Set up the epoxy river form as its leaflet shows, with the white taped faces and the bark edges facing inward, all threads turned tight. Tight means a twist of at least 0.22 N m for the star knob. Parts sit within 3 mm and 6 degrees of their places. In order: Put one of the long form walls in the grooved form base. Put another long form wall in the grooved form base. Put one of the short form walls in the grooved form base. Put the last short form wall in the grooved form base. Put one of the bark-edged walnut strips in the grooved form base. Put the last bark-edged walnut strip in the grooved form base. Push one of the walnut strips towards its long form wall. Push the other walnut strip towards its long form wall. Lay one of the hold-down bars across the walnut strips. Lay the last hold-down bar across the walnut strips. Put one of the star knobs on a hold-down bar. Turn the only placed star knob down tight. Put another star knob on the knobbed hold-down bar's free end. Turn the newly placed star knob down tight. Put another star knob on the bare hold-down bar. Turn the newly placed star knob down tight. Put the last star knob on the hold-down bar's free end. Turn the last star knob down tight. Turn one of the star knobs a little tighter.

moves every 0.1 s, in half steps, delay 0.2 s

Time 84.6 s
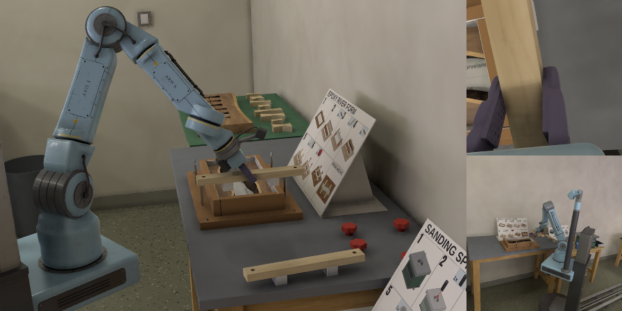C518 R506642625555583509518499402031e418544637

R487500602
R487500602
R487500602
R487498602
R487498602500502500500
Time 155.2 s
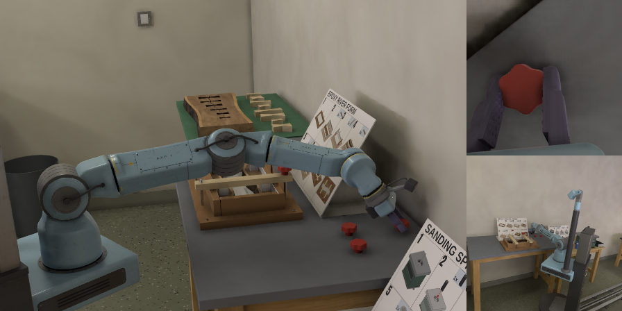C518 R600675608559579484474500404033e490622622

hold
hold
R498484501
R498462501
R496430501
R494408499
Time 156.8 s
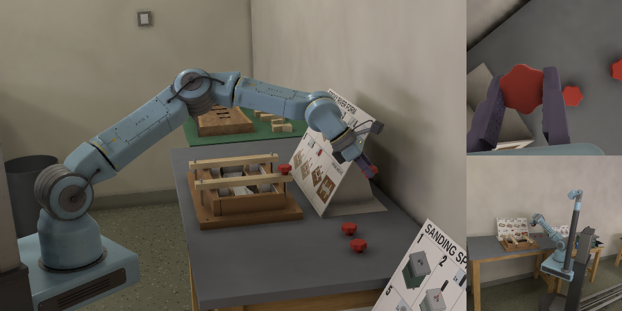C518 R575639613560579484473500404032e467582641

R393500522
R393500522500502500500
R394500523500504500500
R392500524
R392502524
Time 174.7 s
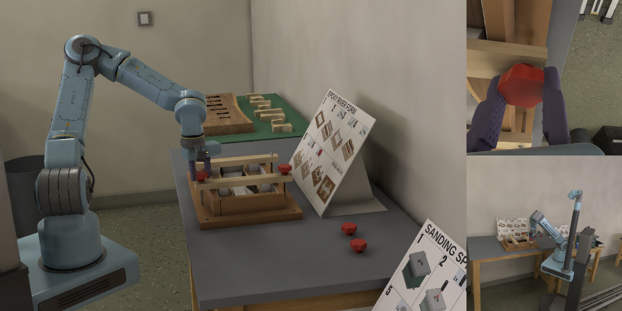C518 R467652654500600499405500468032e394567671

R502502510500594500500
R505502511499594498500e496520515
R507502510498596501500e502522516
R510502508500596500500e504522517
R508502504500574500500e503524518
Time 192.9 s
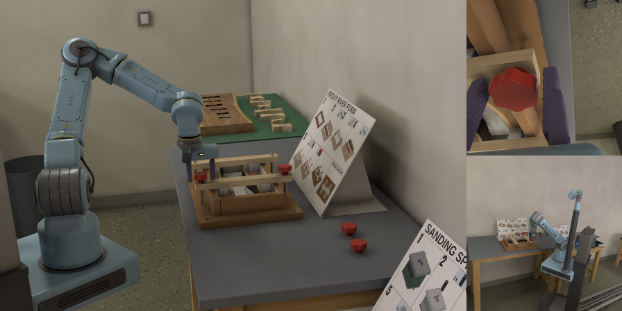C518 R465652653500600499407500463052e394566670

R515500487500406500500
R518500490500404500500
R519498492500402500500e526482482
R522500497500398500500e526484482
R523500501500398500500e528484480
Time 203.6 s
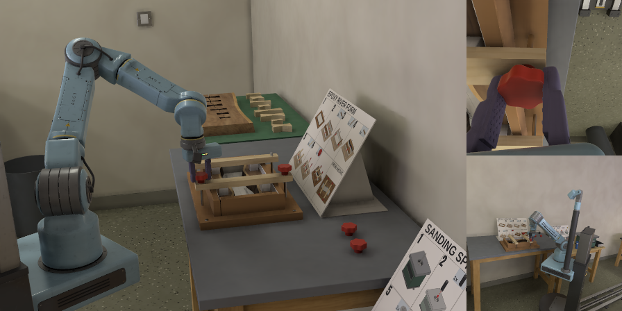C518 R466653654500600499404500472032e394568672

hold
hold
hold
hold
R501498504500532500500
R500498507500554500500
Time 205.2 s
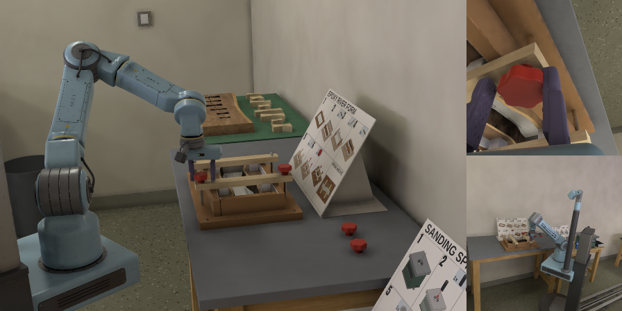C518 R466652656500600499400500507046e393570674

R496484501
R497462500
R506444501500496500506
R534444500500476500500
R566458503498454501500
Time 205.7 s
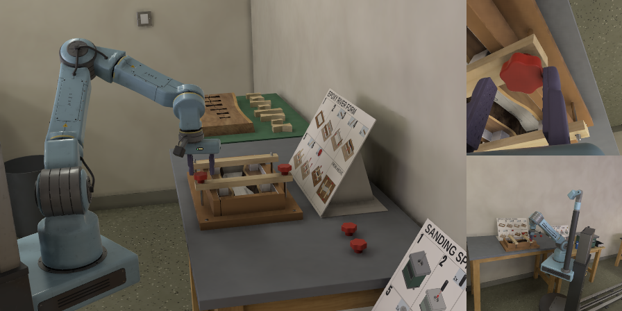C518 R466645656501600500400501506046e391566670

R590476503498438501500e580500495
R600490503500430500500e591510497
R606498504502428499500e597514493
R606500504502426499500
R603500503500426500500
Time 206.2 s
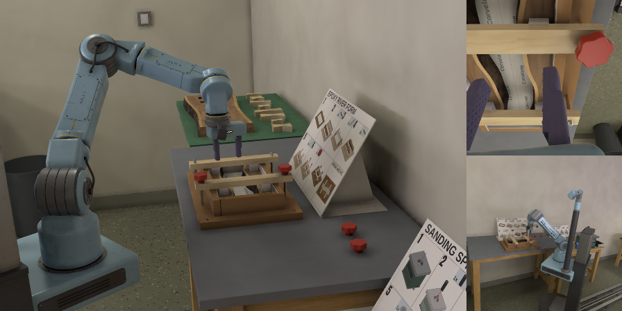C518 R490638657500600499413500451052e412566668

R603500503500428500500
R606500504502428499500
R600500503502430499500
R586506503500438500500
R571512504500450500500
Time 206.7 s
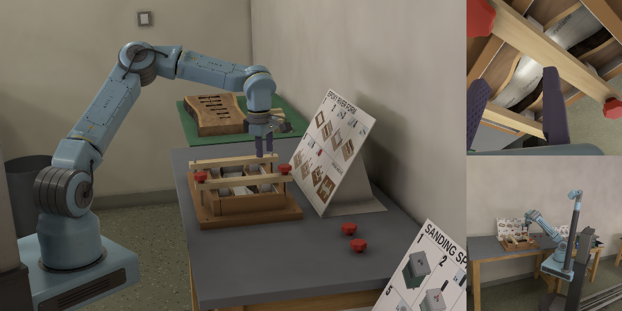C518 R518638658500600499464499407052e438572662

R547524504502468499500
R522536504502484499500
R508544504
R502546503
R500542503
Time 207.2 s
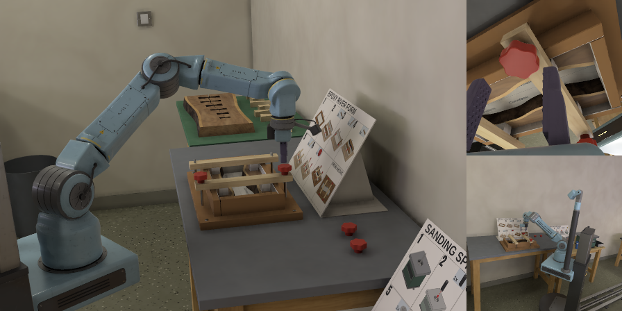C518 R529646659501600499490499400052e449579660

R500532503
R501518502
R500506500
hold
hold
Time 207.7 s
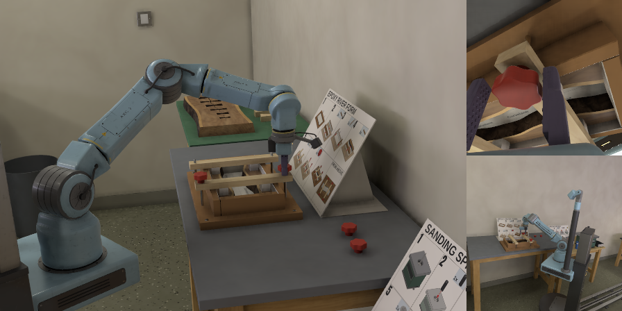C518 R529653660501600499490499401052e449583662

R501500504
R499498508501500502460
R499500506500500503460
R501500502500500500460
R501500502500500500460
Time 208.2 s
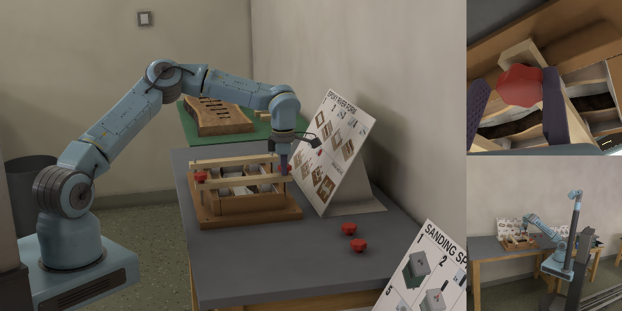C518 R529653661500600499490499401044e450583662

R500498500500500500466
hold
R499498498500502500500
R496498501500518500500
R494498502500538500500
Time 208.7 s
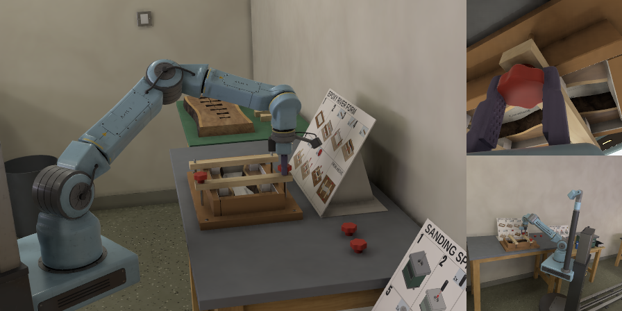C518 R529653661500600500490500401032e450583662

R492498503500548500500e492506510
R492498503500548500500
R494498502500532500500
R498498501
R498498501500508500500
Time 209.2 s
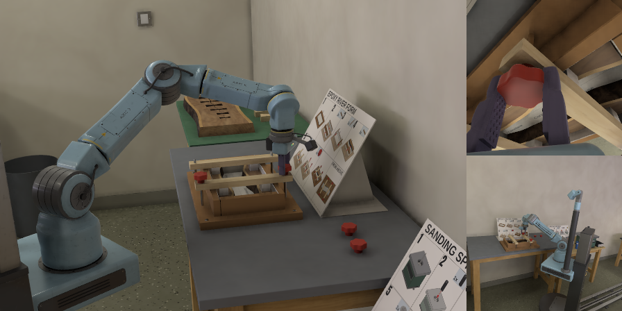C518 R528653661500600500460499408033e448584663

hold
R498498501500506500513
R498498501500506500500
hold
hold
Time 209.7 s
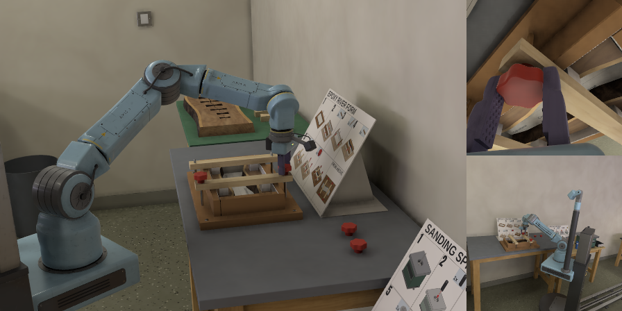C518 R527653661500600500458500409045e448584663

hold
R499494498
R498484497
R498460497
R503442490500500497526
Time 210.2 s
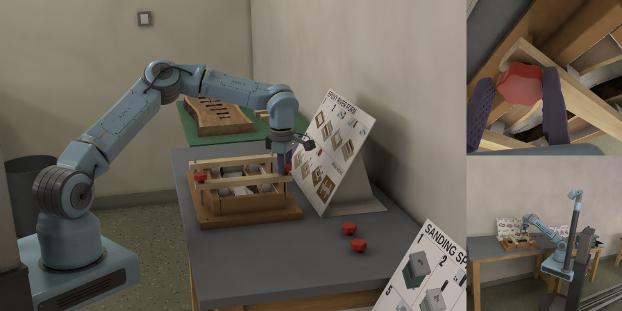C518 R527651661500600500457500410046e448583663

R517450461500496493500
R532472431500490486500
R541496412497488482500
R542510404498488480500
R544516403497486478500
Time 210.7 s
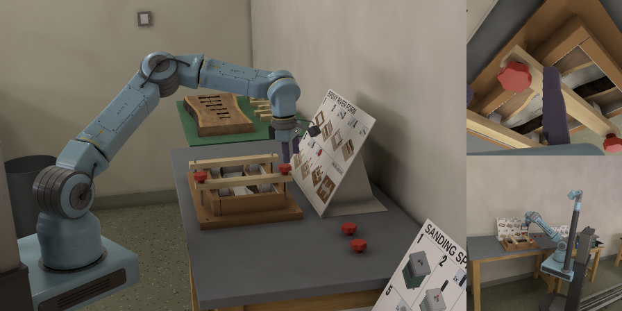C518 R533641648509600499462503407072e449577658

R544516403497486478500e527508483
R544516403495488479500
R544516406495488479500
R544516403494488477500
R542514404494488477500
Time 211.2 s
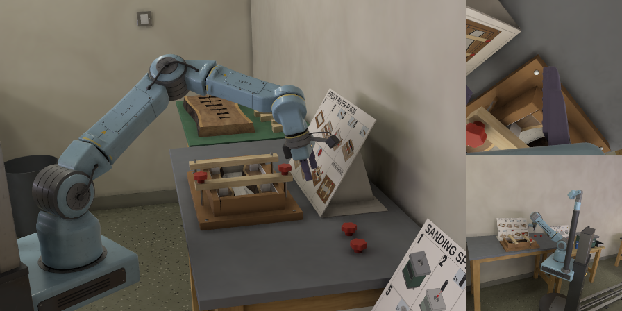C518 R546646621529596498475506403072e457579651

R541514405493488480500
R542514404493488480500
R544514403492488479500e542514448
R544514406492488479500e541518447
R542512407492488479500e541518444
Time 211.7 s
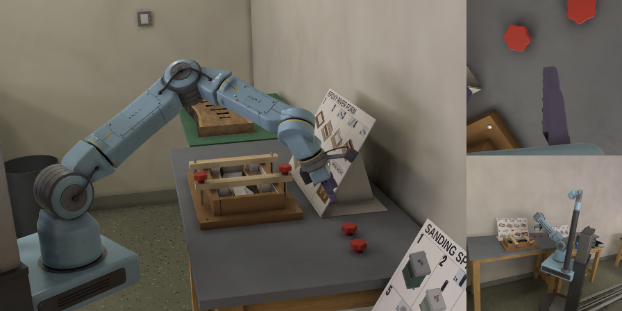C518 R558650595547588497487504401072e468581639

R538510415493490480500
R529508438494492485500
R517506461496494491500
R507502483
R504500495499500498500
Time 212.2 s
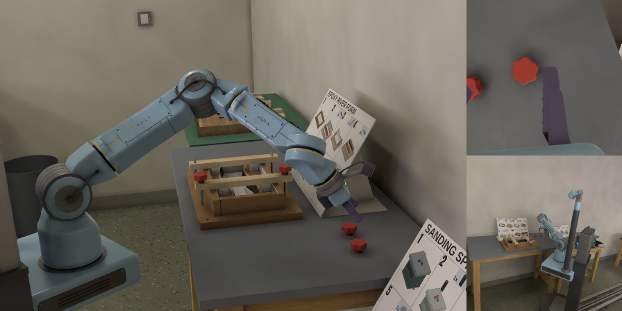C518 R567653575560580497496499400072e477585626

R501500502
hold
R498500501500502500474
R496508505501506502500
R494520512502514503500
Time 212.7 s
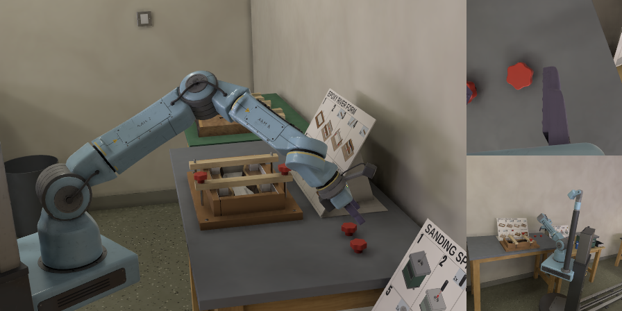C518 R567653574561579496495499400068e477586626

R492538523502528506500
R490554531501538509500
R495556528500534507500
R499550516501522504500
R505546507501512502500
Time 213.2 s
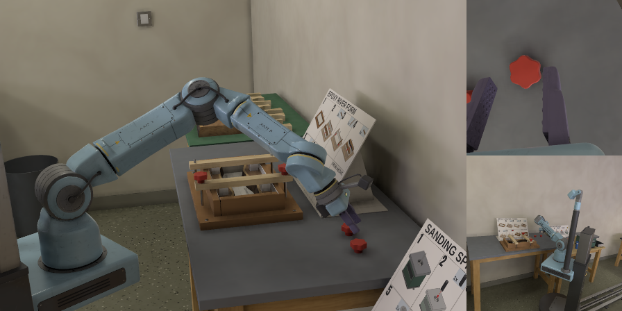C518 R565663580554582483471499404046e477594636

R511544505
R510538500
R509530499500500500460
R506516501500500500460
R502506499500500500460
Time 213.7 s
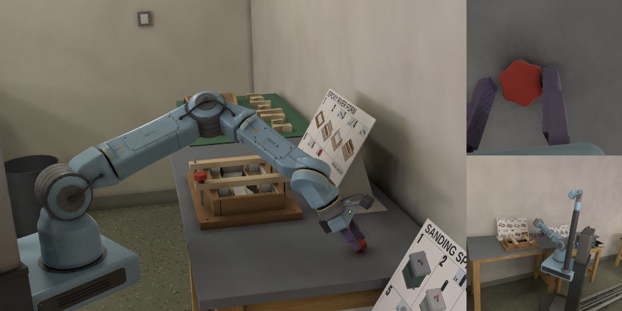C518 R567674581552583480465500406044e480602636

R499500498500500500466
hold
R500500500
hold
hold
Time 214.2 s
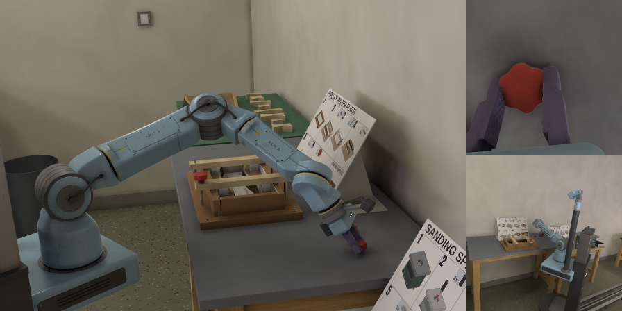C518 R567675581552583480465500406032e480602636

R500484500
R500464500
R500436500e488474504
R498414504
R489406515500496500500
R478408528500492500500
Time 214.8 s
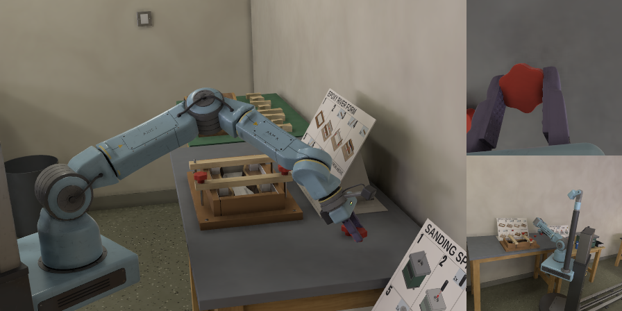C518 R567662581552583481466500406032e477596637

R459436549500486500500
R444464569500480500500
R434484580498476501500
R434492583498476501500
R434496583500476500500e433460540
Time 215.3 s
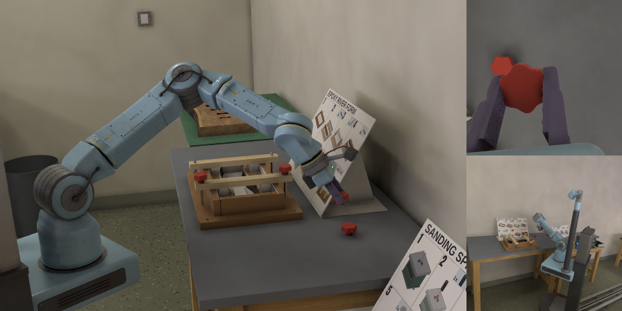C518 R555647596555583488480499402032e462580645

R431496583501476502500e433464537
R431496583501476502500e431464531
R431496583500476500500e429464528
R433496582500474500500e428466523
R433494582500474500500e429468521
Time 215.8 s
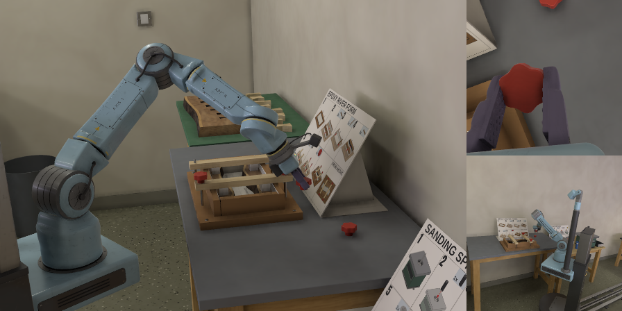C518 R536645619556583501503499400032e443569655

R431496583501476502500e427470517
R433496582501476502500e429474513
R433494582500476500500
R432494580500476500500
R432496580500476500500
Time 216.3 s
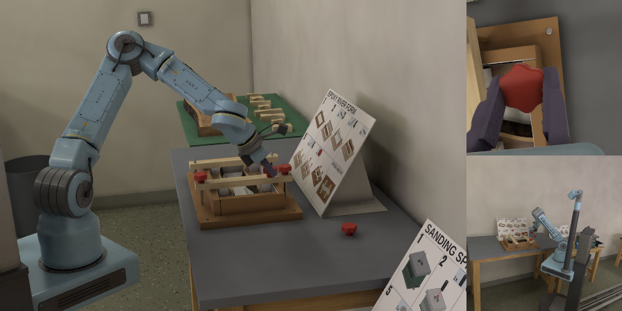C518 R517644641554583514527499404032e423561659

R431496583500476500500e431484507
R431494583500476500500e433486506
R430494581501476502500e434486500
R430494578500476503500
R430496581498476501500
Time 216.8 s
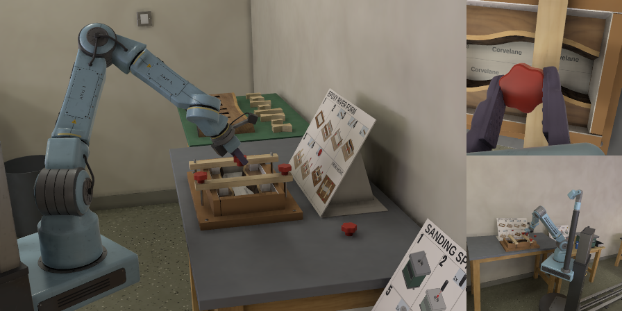C518 R498642663550583526548499412032e404556660

R431496583500476500500
R433494582502476499500e448494495
R432494580500476500500e449498497
R430496581500476500500e452500497
R437508571500478500500e463506504
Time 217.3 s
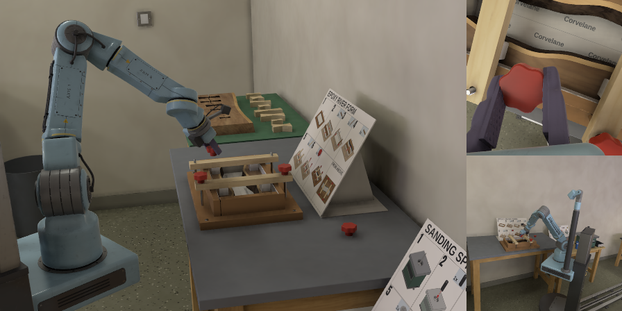C518 R478641686542583536567499426032e389554658

R450520557500482500500e475512510
R471528535500488500500
R489530512
R498522501
hold
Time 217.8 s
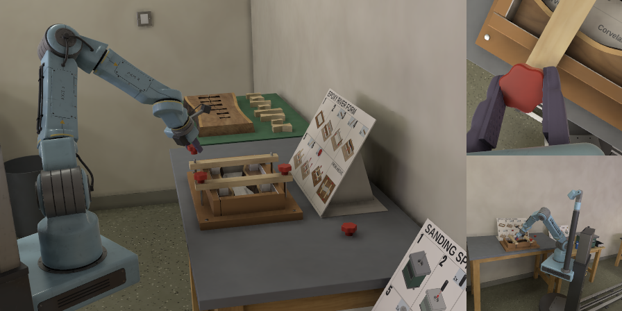C518 R467646698537583542576498435032e383557661

R500500500
hold
hold
R500506500
R502510499501500502500
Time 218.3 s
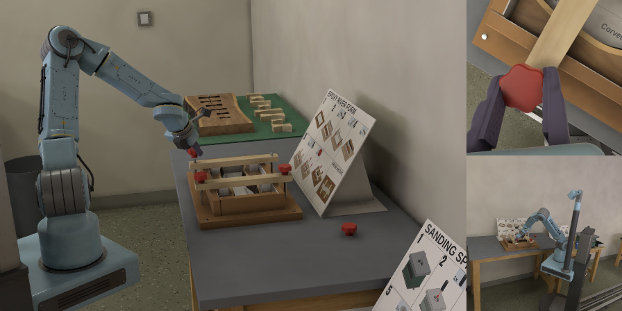C518 R467647698537583542576499435032e384558661

R502512499
R502510499
R498508501
R500508500
R500506500
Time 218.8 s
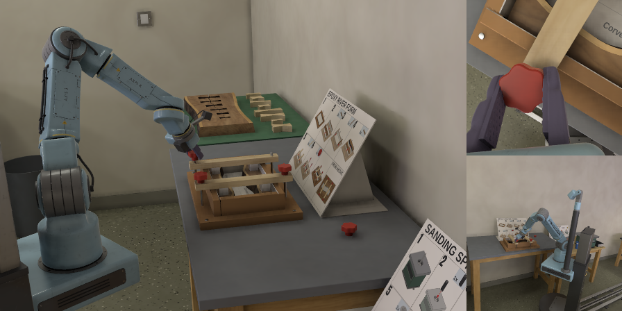C518 R467650698536583542576500435032e385559663

R500504500
hold
hold
R500504500500500500519
hold
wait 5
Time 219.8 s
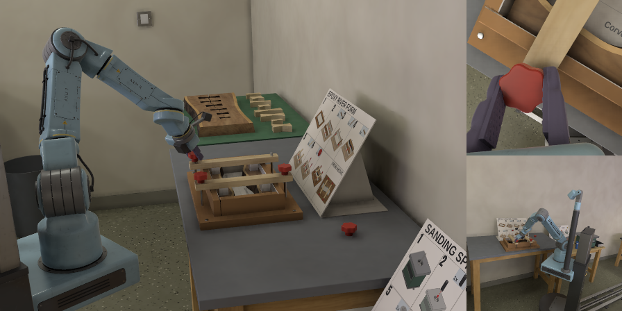C518 R467651698536583542576499435034e385559663

hold
R502498499
R507494495
R507494495493500505500e502502503
R503498498483500514500e502514516
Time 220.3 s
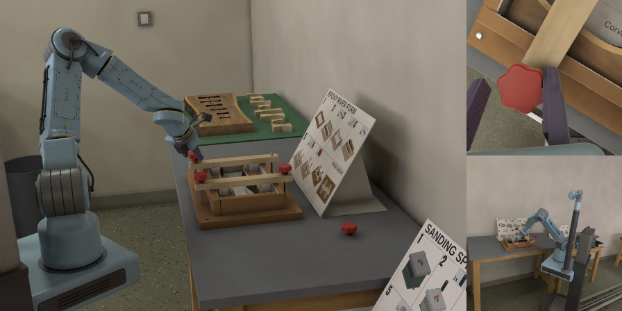C518 R468651698536583542576499436052e385559663

R499502498475500523500
R498504497468500527500
R497504495463500531500
R497502495460502533500
R498502494460502533500
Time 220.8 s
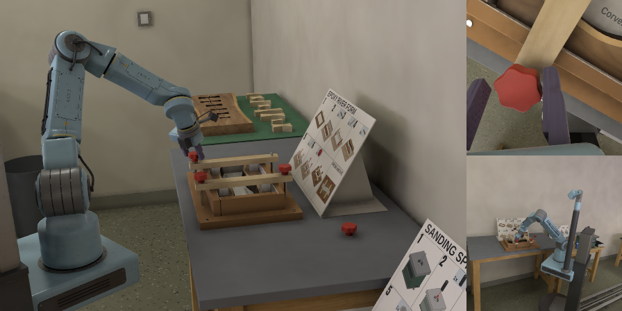C518 R468651697520595523577500436052e389564669

R502502496472490522500
R507502500490474510500
R507500507498444504500
R510500518500414500500
R506502523502398499500
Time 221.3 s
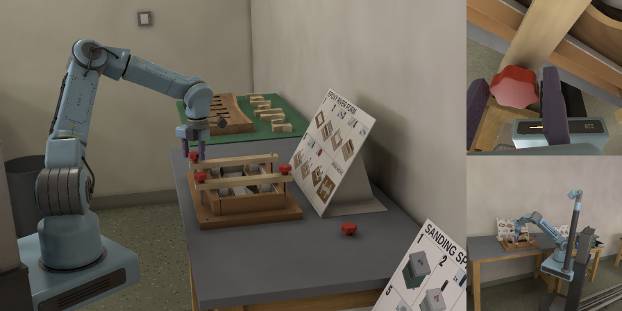C518 R468651696500600499585500448052e398568672

R502500523500394500500e514496495
R496500522500394500500e511496495
R493500522500394500500e510492493
R489498520500394500500e508490490
R484500519500392500500
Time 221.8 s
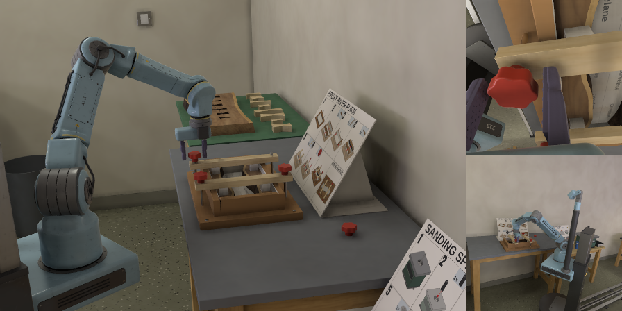C518 R469652702500600499591500541052e402566670

R480500514500394500500
R480500509500394500500
R478500503500394500500
R476500500500394500500
R478500496500394500500e504480478
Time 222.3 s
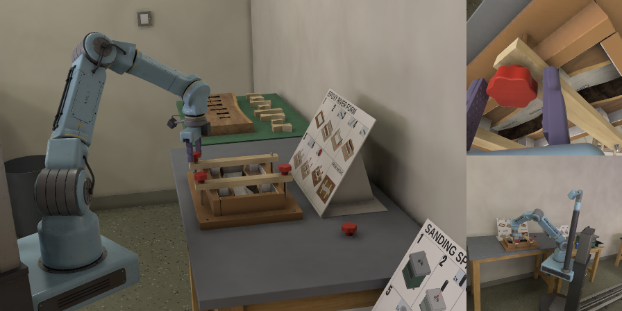C518 R464651706501600500513500599052e404562665

R480500492500396500500e504480478
R486500488500416500500e511480478
R498500484500446500500e536476465
R505500487500468500500e549478458
R505498494500484500500e530488474
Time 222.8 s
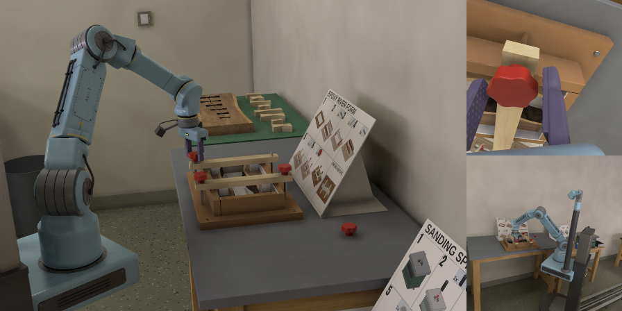C518 R459652704500600500431500572052e408556658

hold
hold
hold
R500500500500502500460
R500500500500502500460
R500500500500500500460
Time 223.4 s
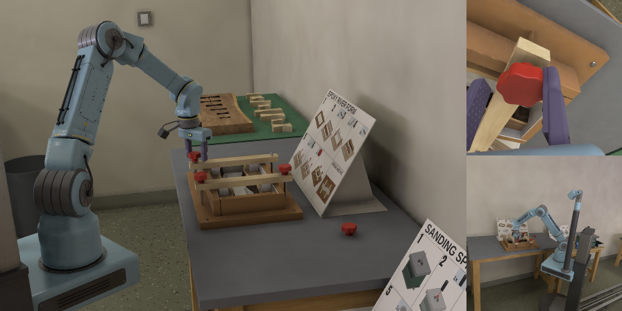C518 R460651703500600500423500564051e412554655

R500500500500500500462
hold
hold
R501500502500516500500
R507502503500560500500
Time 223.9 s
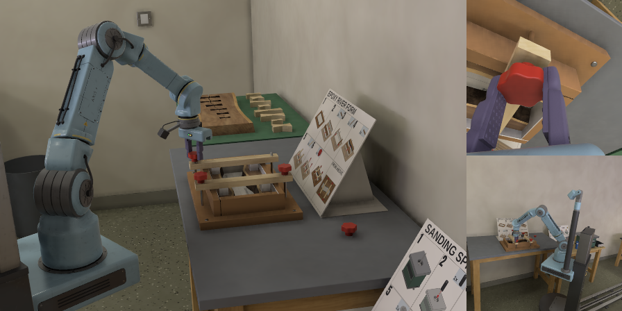C518 R460651703500600500424500565033e412554655

R511504505500596500500
R514504502500608500500
R516504501500610500500
R515504497500610500500
R514504495500610500500
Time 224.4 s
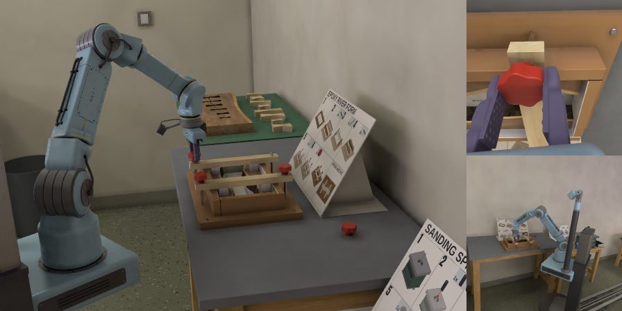C518 R463651704500600500485500599032e409557660

R511504492500610500500
R512504489500610500500
R509504489500610500500e480518524
R507504485500612500500
R504504485500610500500
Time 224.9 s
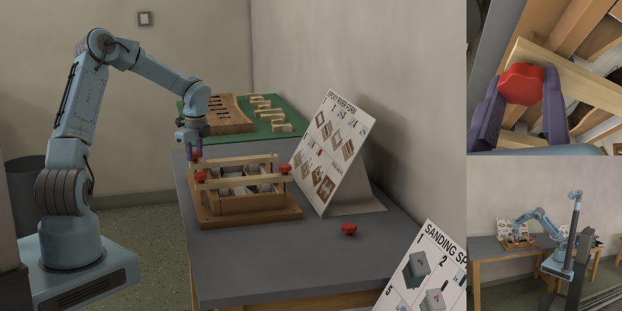C518 R466651702500600500578500563032e404562665

R501504484500610500500
R497504485500612500500
R495504486500612500500
R492504489500608500500e471522521
R490504490500606500500e469522522
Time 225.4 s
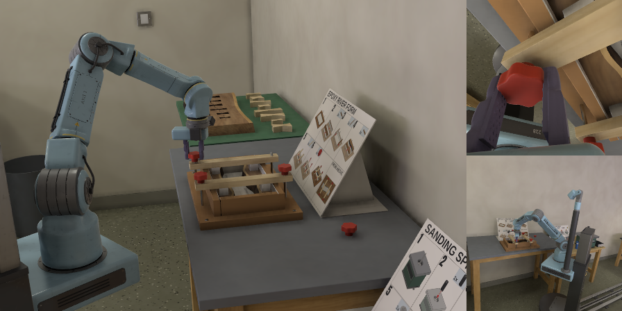C518 R467651698500600500593500463032e399564669

R490504492500606500500e474516516
R489504495500604500500e478514513
R489504498500602500500
R488504501500602500500
R488504504500602500500
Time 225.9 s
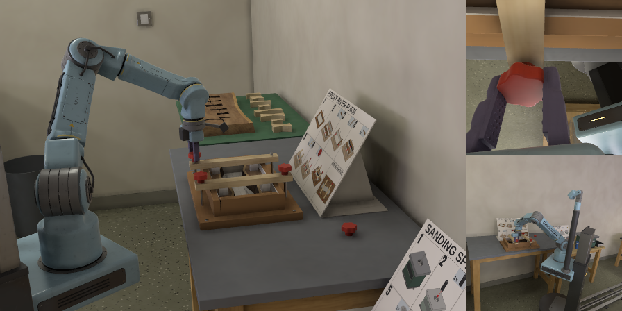C518 R464651696500600500521500402032e392568673

R489504505500600500500
R490504507500598500500
R491504509500598500500e483520514
R494504509500598500500
R495504511500598500500
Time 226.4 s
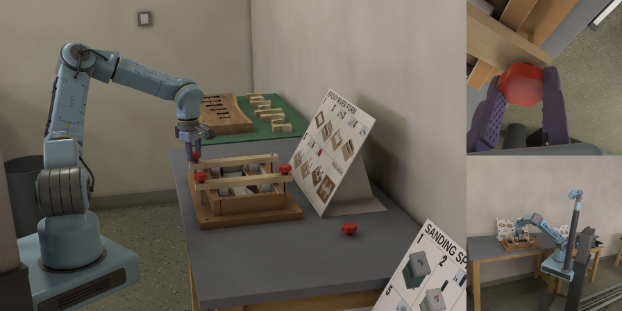C518 R460651697500600500433500426032e387572675

R498504511500596500500
R501504512500594500500
R502504510500594500500
R505504511500594500500e494524516
R504504509500586500500e494528519
